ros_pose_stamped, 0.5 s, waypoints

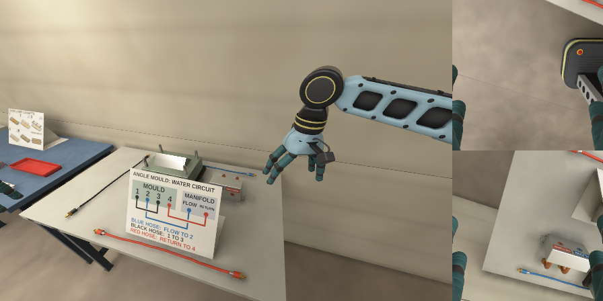R 426 -209 1274, 0 0 -100, 0 100 0, 112, tips 19 -66 131, 19 66 131, -19 66 131, -19 -66 131. L 407 550 1258, 0 0 -100, 0 -100 0, 112, tips 19 66 131, 19 -66 131, -19 -66 131, -19 66 131. Base. Head -5 35. Camera 142 -5 1558, 82 -7 -57, -9 -100 0
right_pose: {position: {x: 0.4259, y: -0.2088, z: 1.2744}, orientation: {x: 0.000, y: -1.000, z: 0.001, w: 0.001}}
right_gripper: {position: 0.1117}
right_thumb: {thumb_x: 0.0186, thumb_y: -0.0658, thumb_z: 0.1312}
right_index: {index_x: 0.0186, index_y: 0.0657, index_z: 0.1312}
right_middle: {middle_x: -0.0186, middle_y: 0.0657, middle_z: 0.1312}
right_ring: {ring_x: -0.0186, ring_y: -0.0657, ring_z: 0.1312}
left_pose: {position: {x: 0.4072, y: 0.5502, z: 1.2582}, orientation: {x: 1.000, y: 0.000, z: -0.002, w: 0.001}}
left_gripper: {position: 0.1117}
left_thumb: {thumb_x: 0.0186, thumb_y: 0.0661, thumb_z: 0.1310}
left_index: {index_x: 0.0186, index_y: -0.0662, index_z: 0.1310}
left_middle: {middle_x: -0.0186, middle_y: -0.0662, middle_z: 0.1310}
left_ring: {ring_x: -0.0186, ring_y: 0.0662, ring_z: 0.1310}
base: {forward: 0.0000, left: 0.0000, turn_left: 0.000}
head: {pan: -0.085, tilt: 0.603}

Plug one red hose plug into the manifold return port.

right_pose: {position: {x: 0.4249, y: -0.2095, z: 1.2748}, orientation: {x: 0.000, y: -1.000, z: 0.001, w: 0.000}}
left_pose: {position: {x: 0.4065, y: 0.5496, z: 1.2588}, orientation: {x: 1.000, y: 0.000, z: 0.000, w: 0.000}}
base: {forward: 0.0679, left: 0.1291, turn_left: -0.151}
